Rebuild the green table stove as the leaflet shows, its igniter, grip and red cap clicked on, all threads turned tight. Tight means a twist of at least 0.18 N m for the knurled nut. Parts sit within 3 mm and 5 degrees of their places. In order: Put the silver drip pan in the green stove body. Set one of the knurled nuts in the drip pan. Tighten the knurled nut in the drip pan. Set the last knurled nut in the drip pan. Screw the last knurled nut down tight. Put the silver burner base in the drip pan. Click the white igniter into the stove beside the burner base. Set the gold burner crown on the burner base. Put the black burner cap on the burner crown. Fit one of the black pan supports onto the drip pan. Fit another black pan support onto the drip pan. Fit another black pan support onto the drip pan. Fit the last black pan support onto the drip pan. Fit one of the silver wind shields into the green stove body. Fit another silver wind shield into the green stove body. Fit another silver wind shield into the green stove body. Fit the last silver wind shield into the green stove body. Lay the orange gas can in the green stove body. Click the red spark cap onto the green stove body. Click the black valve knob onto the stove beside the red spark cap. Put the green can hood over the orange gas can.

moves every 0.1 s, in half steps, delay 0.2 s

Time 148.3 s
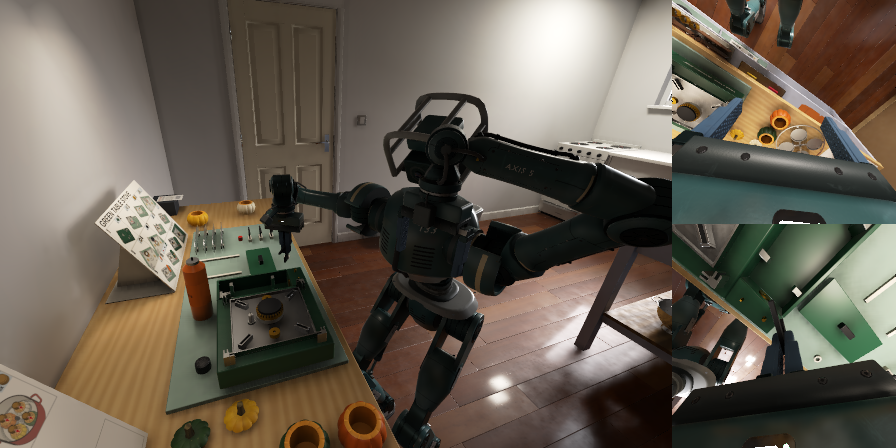C525 R465622454501600501402501521005e455597522 L548578374501600500569499427110e618542355

R524492403498516501500e490448412
R521496411497514499500e496462420
R518504428497510499500e500482432
R514512445500508500500e500496447
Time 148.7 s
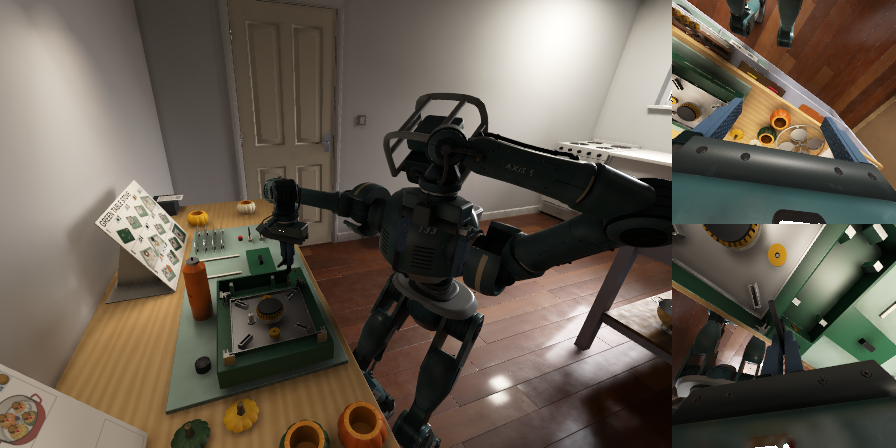C525 R471620432500600501406500534005e450586500 L548578374500600500569499427110e618542355

R507518466500506500500
R503520483
R502514495
R500506500
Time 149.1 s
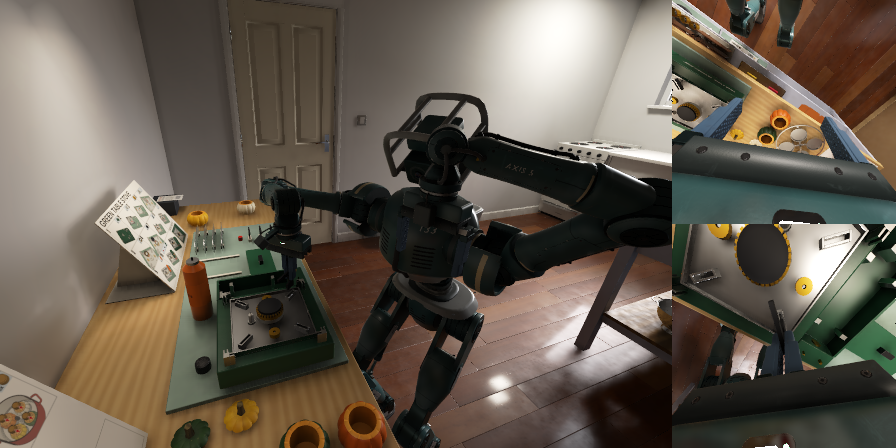C525 R474622419500600501408500540005e450584488 L548578374500600500569499427110e618542355

hold
hold
R500500500
hold
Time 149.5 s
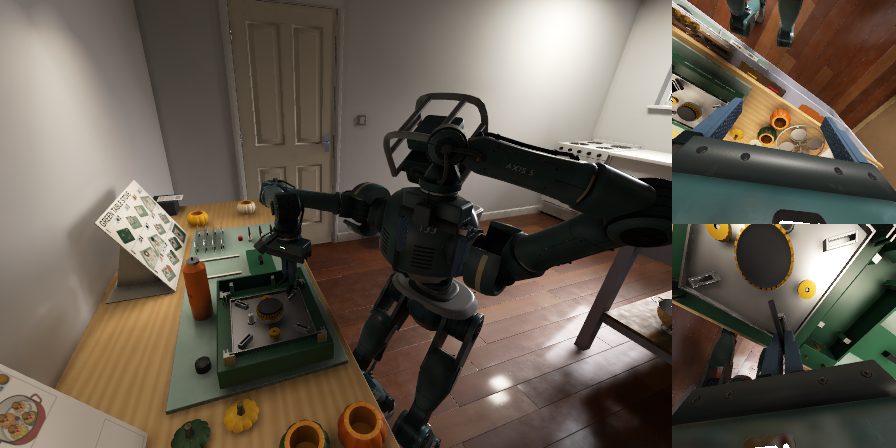C525 R474624418501600501409500540005e450585488 L548578374500600500569499427110e618542355

hold
R501502502
R501506502
R501506502498502501500
R501506502
R500506500
R500506500
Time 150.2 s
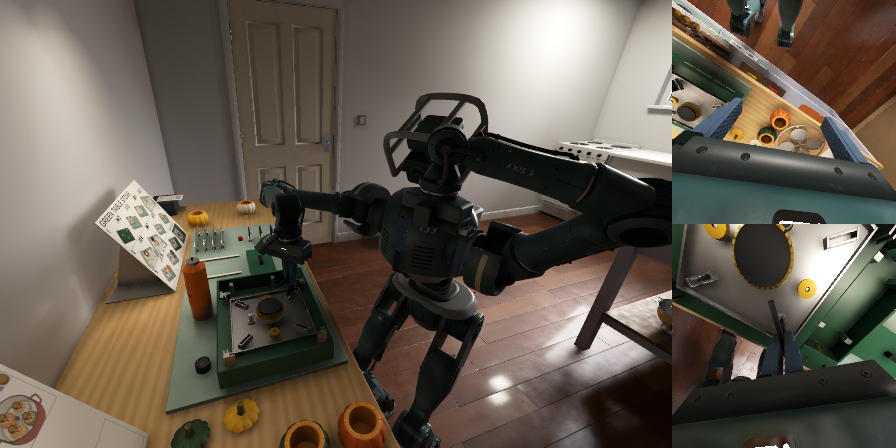C525 R474625419500600500409500541005e450586488 L548578374500600500569499427110e618542355

R500506500
R500506500
hold
hold
